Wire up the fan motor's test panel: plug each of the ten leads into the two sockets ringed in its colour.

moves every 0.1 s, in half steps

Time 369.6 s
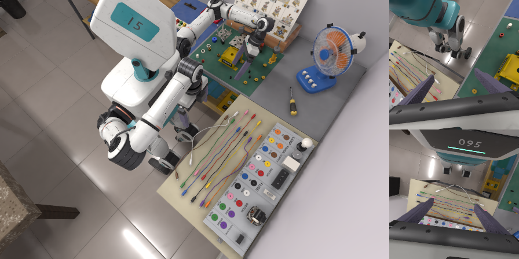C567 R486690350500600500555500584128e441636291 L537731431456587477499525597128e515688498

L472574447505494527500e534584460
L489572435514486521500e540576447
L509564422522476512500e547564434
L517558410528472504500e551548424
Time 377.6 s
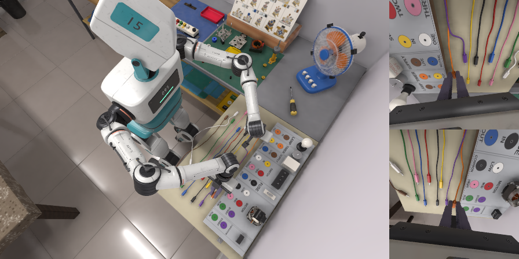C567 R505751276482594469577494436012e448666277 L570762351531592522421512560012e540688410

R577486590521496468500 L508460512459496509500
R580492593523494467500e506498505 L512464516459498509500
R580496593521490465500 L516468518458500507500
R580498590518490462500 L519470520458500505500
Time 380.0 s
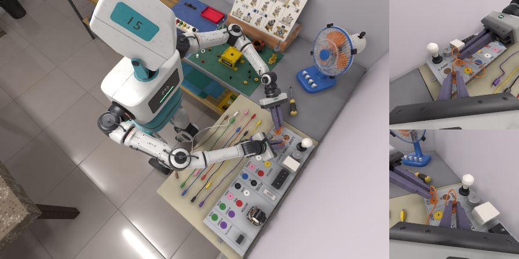C567 R593756336577557527532501405012e469703303 L594757357525558422405500470012e535702470

hold
hold
R501504501499500499500 L500504500499500501500
R501510501500500497500 L499508499
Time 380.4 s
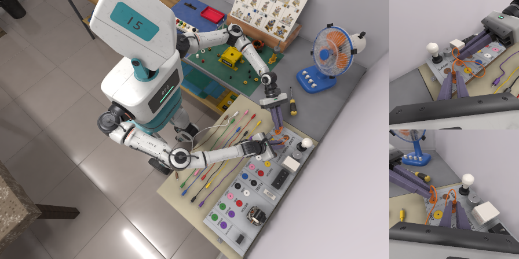C567 R593757336578557527532500405012e469703303 L594757357524557422405500470012e535702470

R501512501 L499512499
R501512501 L500512500
R500512503 L500512500
R500512500 L500512500
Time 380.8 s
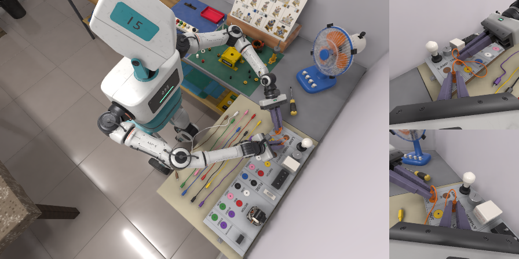C567 R594759336578556527532500405012e469705304 L594759357525556421405500470012e535703470

R499510499 L499512501
hold
hold
R500518500 L499518501
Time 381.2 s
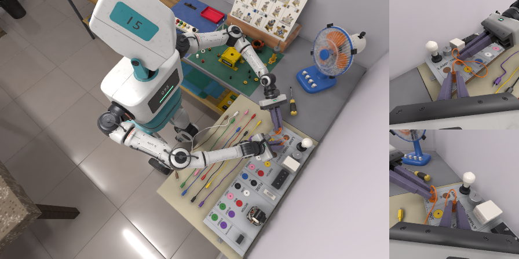C567 R594759336579555527532500405012e469706304 L594759357525556421405500470012e535704470

R500528500 L499528501
R499536499497500506500 L497538503504500504500
R497544497498500509500 L497546503509502505500
R497540497 L496542504
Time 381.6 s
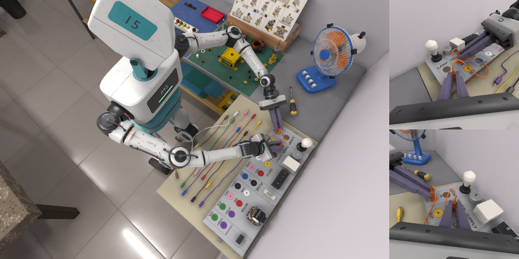C567 R594761336579555527532500405012e469707306 L594760357525556421405500470012e535705469

hold
hold
hold
R494546497498500511500 L497548506510502507500
R494554497496500513500 L496554507
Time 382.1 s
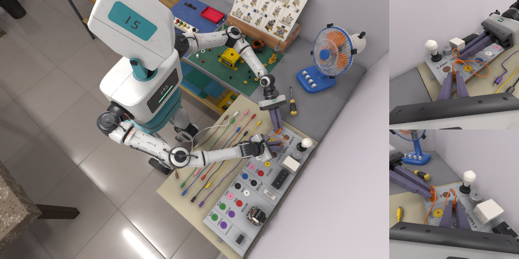C567 R594761336579555527532500405012e469708306 L594761357525555421405500470012e535705469

R494554497 L496556507513500507500
hold
hold
hold
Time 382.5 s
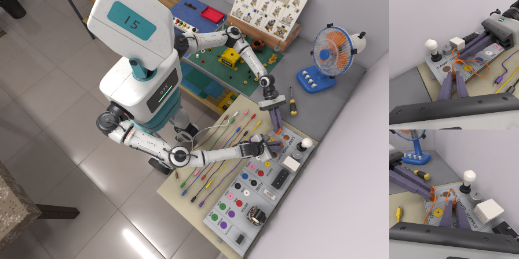C567 R594761336579555527532499405012e469708306 L594761357526556421405501470012e535705469

R493560496 L498560509
R493566496496500516500 L496566510
R493566496 L496568510
hold
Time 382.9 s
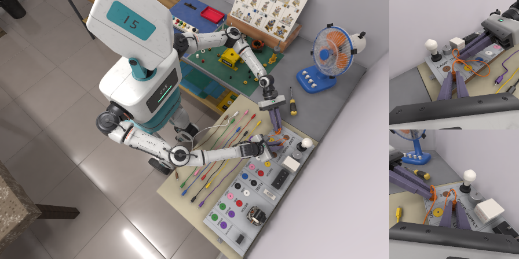C567 R594762336579554527532499405012e469708307 L594761357526555420405501469012e535706469

L496566510516502509500
hold
hold
R494544497496500513500 L497546506512502508500
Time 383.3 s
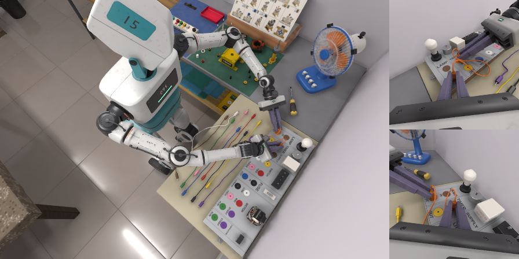C567 R594762336579555527532500405012e469709307 L594762357526555421405501470012e535706468

R497528497499500510500 L499528504507502507500
R499512499499500507500 L499514501506502505500
R501502499499500504500 L499502501504500504500
R501498499 L500500500503500503500
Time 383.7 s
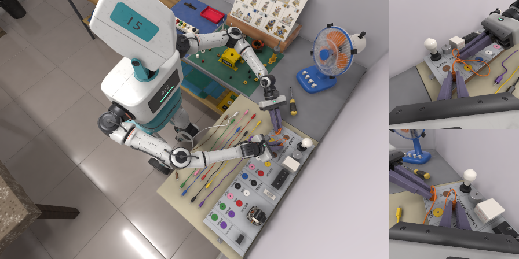C567 R594762336578556527533500405012e469707305 L594762357525557421405500470012e535705469

hold
L499498501
R500498500
hold
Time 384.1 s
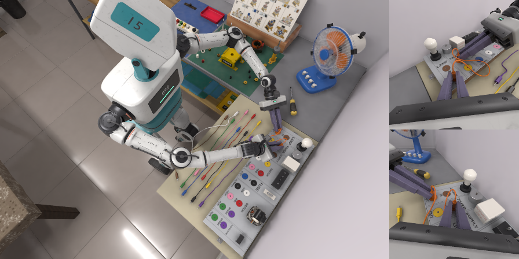C567 R594762336578557527533500405012e469707305 L594762357524557422405499470012e535705469

hold
R500498500501500499510 L499498501500500500510
R500498500501500499506 L499498501500500500506
hold
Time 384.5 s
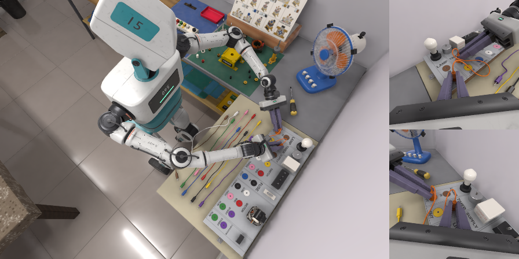C567 R594762336578557527533501405012e469707306 L594762357524557422405499470021e535705469

hold
hold
hold
R499502499
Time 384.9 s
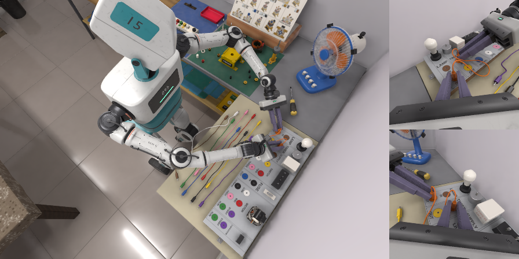C567 R594761336578556527533501405018e469707305 L594761357524557422405499470018e535704469

R490496496 L497498506
R480484492 L495490512
R467468491497500503500 L492480523504502498500
R459450492493498507500 L490470529510506498500
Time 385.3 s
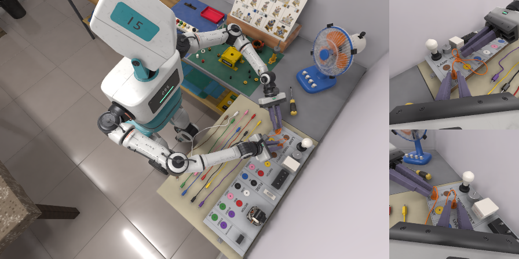C567 R589756335577558526533499405018e466702298 L593758361524559423404501471018e534703472

R456434495488494516500 L490458529520510496500
R452428502484492526500 L488448525528514496500
R424448506479488532500 L485436522535518494500
R390478502476486535500 L483430525542520493500
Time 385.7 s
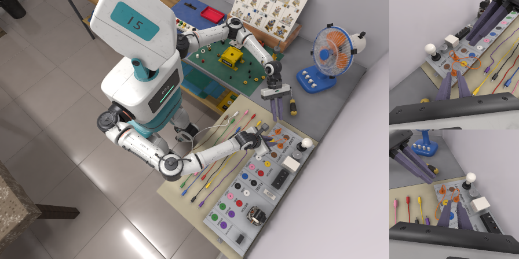C567 R574744335563574522540493408018e464686291 L590746366518574435402510484018e535694473

R372500488476488535500 L469434528544520491500e515450481
R369510477476488535500e465446465 L456446533542520493500e509454481
R368514469476488538500 L445456536541520494500
R371514460476488538500 L435464532541520494500
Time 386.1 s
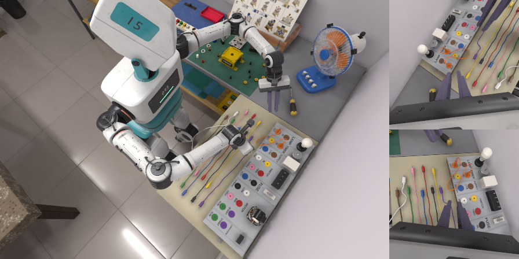C567 R546745329541591511549488414018e456675283 L580734374516590459402518503018e538685469

R371516454476486538500 L430482526542520493500
R372516450476486538500 L429500519542520493500
R373516446476488538500 L426520513544520494500
R376514443475488536500e471472484 L425536510544520494500e517482443
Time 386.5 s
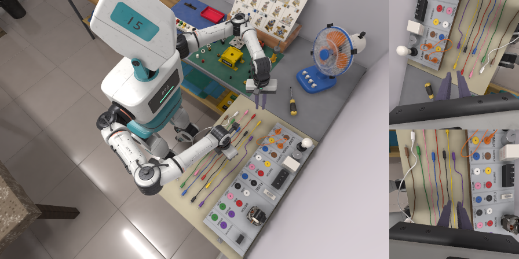C567 R519748318516599496560487421018e449669277 L564735378517598486405520524018e540680462

R376514440476488538500e474474487 L427544506542520493500
R376514440476488538500 L428546502541520494500
R377514439476488538500 L426548497541520494500
R381514437476488535500 L426548495541520494500
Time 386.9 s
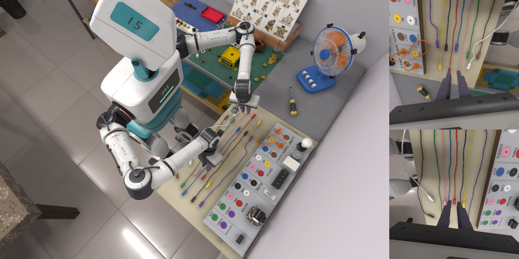C567 R492751304492597478569490429018e443664274 L548745378523596514411515543018e544678446

R386512438476488535500 L430546493539518493500e503490394
R390514439479488535500 L437546491538518494500e491476383
R406520446479490532500 L453546492535516494500e483476389
R423528456481490529500 L467550494531516496500e477488400
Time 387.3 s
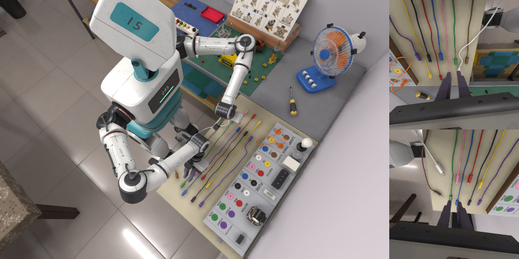C567 R470755292473588462577496436018e438664271 L536756376532587537418506558018e542675421

R451540474484492523500 L483548498525512496500e480504424
R477546487488496516500 L492542500518508498500e485516448
R491538495493498510500 L497530500508506500500e493520475
R497524500 L499516499e498510493
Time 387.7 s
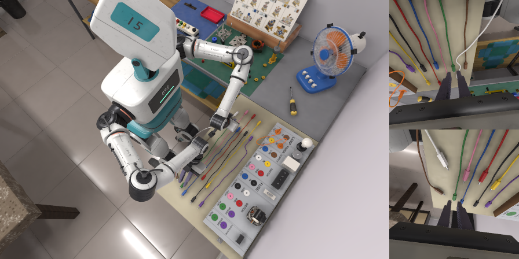C567 R465763289465582455579500438018e444669273 L534763376536582545422500563018e539677409

L499508499500500500500
R500504500
L500500500
hold
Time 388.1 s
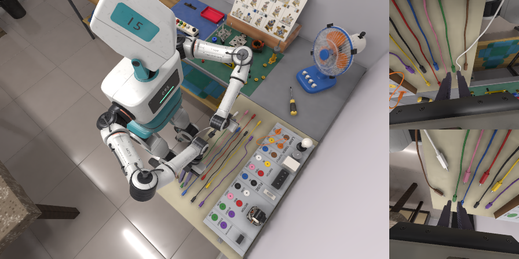C567 R465764289465582455579500438018e444670273 L534764376536582545422500562018e539678408

R500502500 L500500500
R499508499 L501508501
R497518497 L503518506
R497524494 L503524506
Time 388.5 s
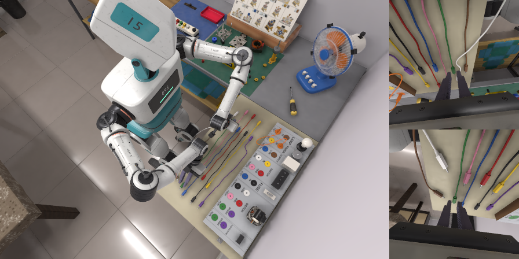C567 R465767289465582455579500438018e444671273 L534767377536582545422500562018e539679408

R498524496 L504526504
R499520499 L503522503
R499516499 L501516501
L500508500
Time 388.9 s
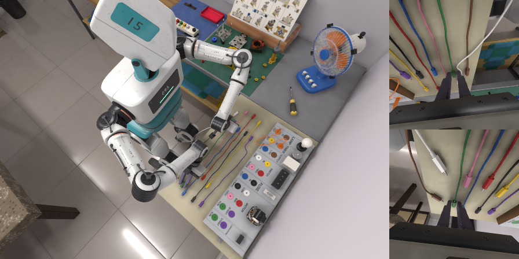C567 R465771288465582455579500438018e445674273 L535771378536582545422500562018e539681408

R500504500 L500504500
R500502500500500500482 L500504500499500501482
hold
hold
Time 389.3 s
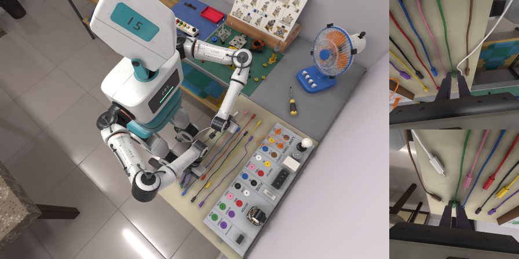C567 R464771288465582455579500438012e445674273 L535771378535582545422499562015e539681408

hold
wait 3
L501502499499500499500
hold
hold
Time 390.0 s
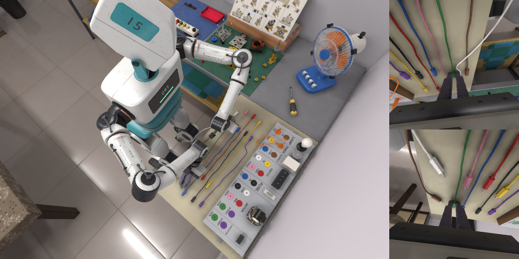C567 R464771288465582455579500438012e445674273 L535771378535582545422499562012e539681408

hold
R500494500e499486501 L501492499
R500486500501500496500e493482499 L500476497496502502500
R501474501504500490500 L497454492490502505500
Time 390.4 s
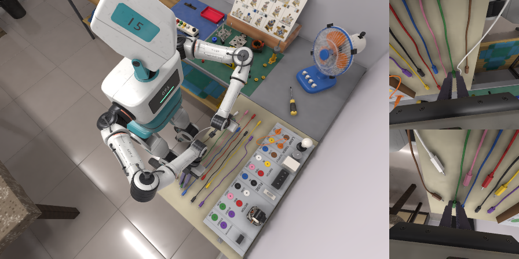C567 R464769288467583455579499438012e444672273 L535767377535583543422500563012e539680410

R503464500508502483500 L491438483483500506500
R504454496510506477500 L482432464478500509500
R508448491514508473500 L474434443474502514500
R518450487516506468500 L466446422470504515500
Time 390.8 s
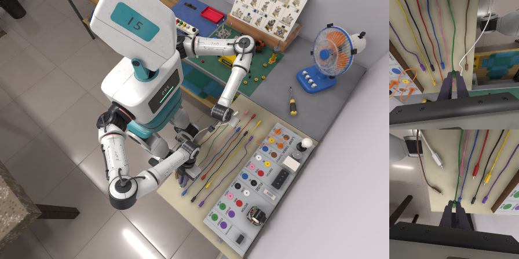C567 R466759287482592464575490435012e430666267 L530753368528592526423505563012e541672416

R526452478516506465500 L458462407467504516500
R534458472515504463500 L455480396464504516500
R540466469515502460500 L453492392461508516500
R544476464514502458500 L453496389460510514500
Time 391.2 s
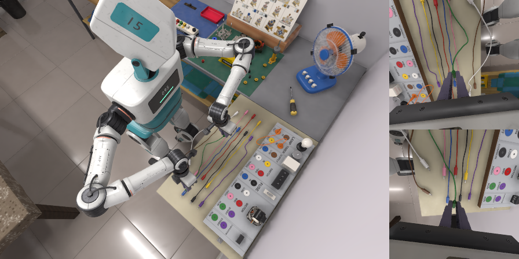C567 R474750281509597476568476431012e407665261 L520749345517599499425514564012e540672414

R545484463511500458500 L453496389458512513500e500516489
R547492461510498457500 L456498389456514509500
R545496460508498453500 L459500388455514505500
R544500459506498452500 L460500387453514503500
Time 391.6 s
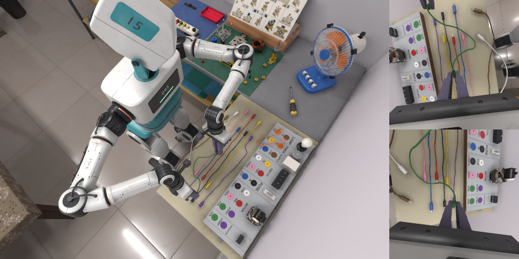C567 R484748272541590483558460429012e388674260 L510748320509594467430530565012e539677410

R542502460505498450500 L461500386453514503500
R542502460505502450500 L467502385452512505500
R544502459508504453500 L474504386454508506500
R542502457515510457500 L484504387457500512500
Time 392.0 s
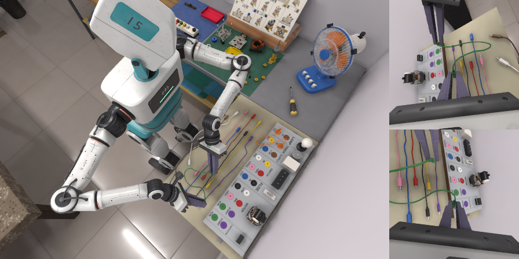C567 R493749263569571486540446426012e375682263 L504748296502578437432547556012e538687405

R541502459522516461500 L491502389461494519500e482560472
R537504463528522469500 L504502398469488528500e479554473
R531504466534524475500 L515500410476482535500
R524506471539526481500 L525502425483478539500
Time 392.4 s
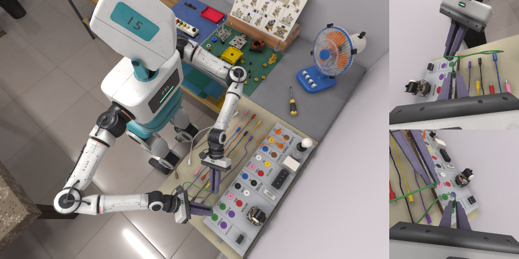C567 R501750255581557487515459410012e375685263 L505748274494563422417540539012e533699399

R516510477540526486500 L531504436488478540500
R512514481541526491500 L536508449492478541500
R506518484541526494500 L535514462496478543500
R504520487538524497500e514500494 L527526476502478540500
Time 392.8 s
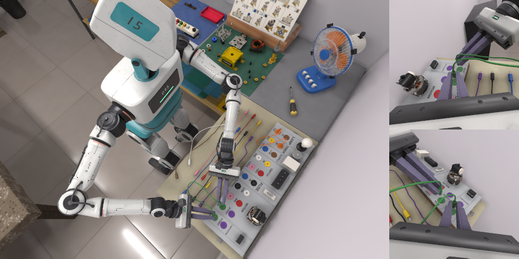C567 R503753251583555489494489401012e377687262 L512750264488556418403513523012e528706394

R501522490531520502500 L521534486507480534500
R503516494519512503500 L511532494505488521500
R500512497 L504522498
hold
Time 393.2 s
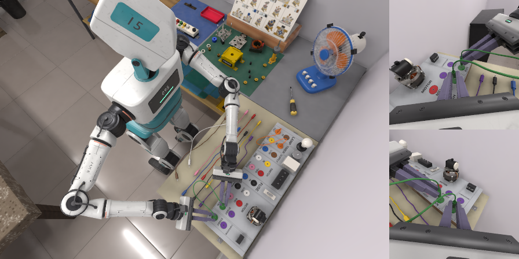C567 R503756250581558489486500401012e380687262 L514756263487557419401499516012e525710392

L500504500
R501500501
hold
hold
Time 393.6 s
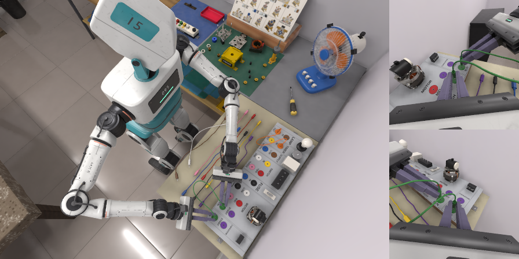C567 R503757250581557489487500401012e380687261 L514756263487557419401500516012e525710392

R500504500501500499500 L500504500
R501510501 L500510500499500501500
R501512501 L500514500
R500512500 L500512500
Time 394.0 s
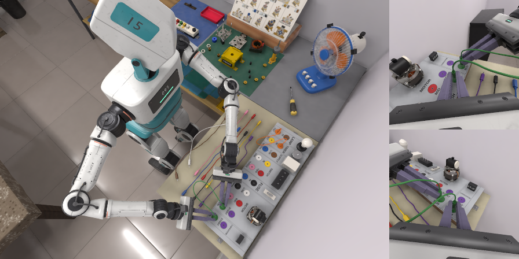C567 R503758250581557489487500401012e380688261 L514758263486557419401499516012e525712392

R500512497 L500510500
R499514499 L500514500
R497520500502500504500 L500520503503500500500
R497528500 L499528504507500501500
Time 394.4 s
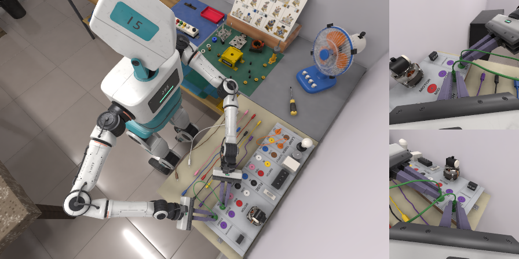C567 R504760250582556490487500401012e381689261 L514759262487555418401500516012e524713392

R494542500502500507500 L500542506510500501500
R492556500502500510500 L500558508511502500500
R489570500503500514500 L499568510514502499500
R489582500504502517500 L500582511517500499500
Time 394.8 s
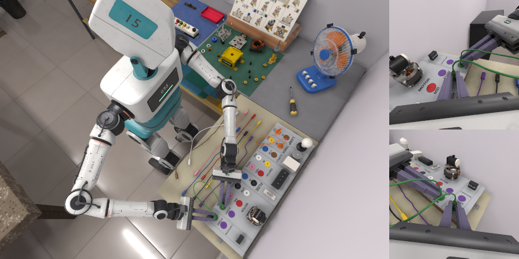C567 R503762250583555490488499401012e382690261 L514761262487554417401500516012e523714392

R489580500
R489570500506502517500 L500570511
R492550500506502514500 L499550507517502502500
R494528500505502510500 L499526504514502502500
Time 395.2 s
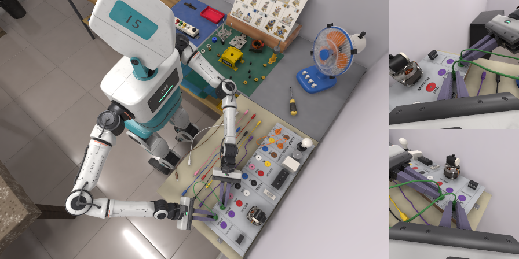C567 R504762250583555489487500401012e381691261 L514762262487554417401500516012e523715392

R497514500503502508500 L499512501511500502500
R500502500502500504500 L499500501507500501500
R500498500 L499498501
hold
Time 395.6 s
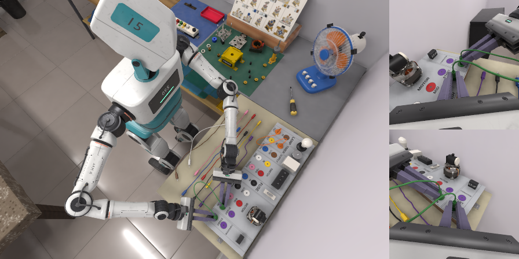C567 R504762250582557490487501401012e381690261 L514762262486557419401499516012e524714392

hold
R500498500500500500510 L499498501500500500510
R499498501500502500506 L499498501500500500506
hold
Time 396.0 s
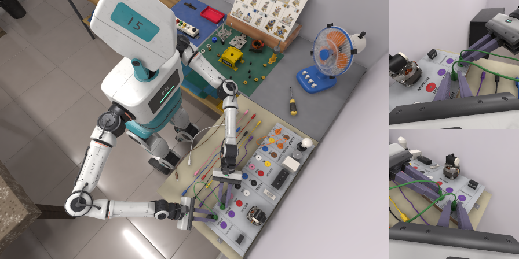C567 R504761250582557489486501401022e381690261 L514762262486557419401499516022e523713392

hold
hold
hold
L499498501
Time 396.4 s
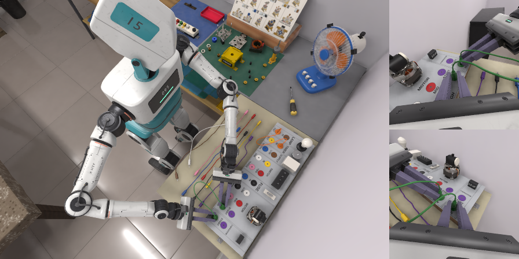C567 R503761250582557489486501401018e381690261 L514761262486557419401499516018e524713392

R496498499 L500492508
R492494500499498501500e496482499 L504486520
R485486502497496506500e496472499 L506472532506502497500
R479480502495494514500 L503456541513504495500
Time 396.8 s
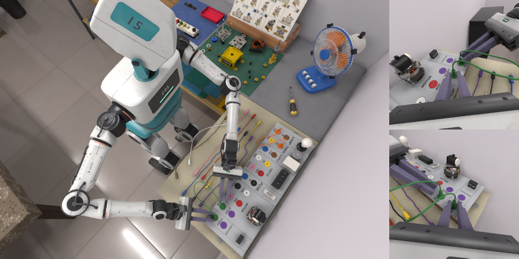C567 R501759250580559490488499401018e380687262 L514756268487559421401500517018e527711395

R475476501491490524500e490474505 L497438538522506491500
R475470504489484533500e497482503 L493432537531508487500
R478466507487480537500e510482498 L488446551538510486500
R482458508486478542500 L489468574542512484500
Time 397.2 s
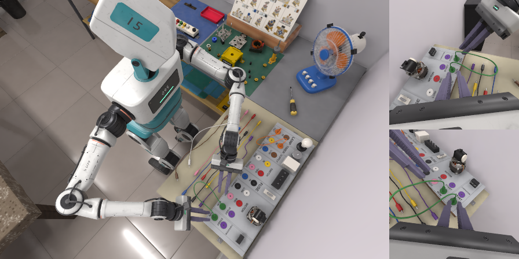C567 R496752251564577493502489401018e379682262 L513744278489577438403505523018e531696395

R485456508485480543500 L500492592540512483500
R486458509485480543500 L514508603540512483500
R482468511485480543500 L531516605542510484500
R477480514485480543500 L542516602542510484500
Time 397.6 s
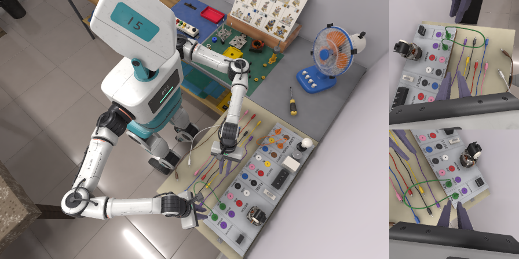C567 R492744253538592491522481404018e390674260 L517745300497593464406509533018e534685398

R471494520483480542500 L551516598542512484500
R471504525485480540500 L558518594543512483500
R477514528486480542500 L565516589542510481500
R486520530485480543500e588468513 L567516589540510483500
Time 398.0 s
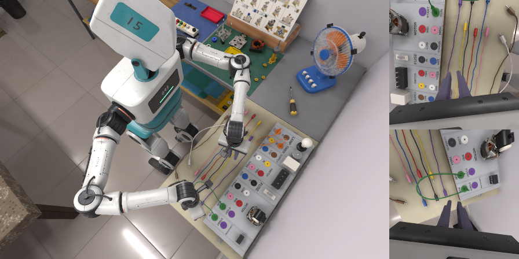C567 R486745259509598484543481412018e404668261 L530748320508599493411510544018e535680399

R494526530485480543500 L572516588542510484500e496482496
R502530524483480542500 L573516583542512484500
R506538517485480540500 L574514579540512483500
R506544511485480540500 L573518578540510483500
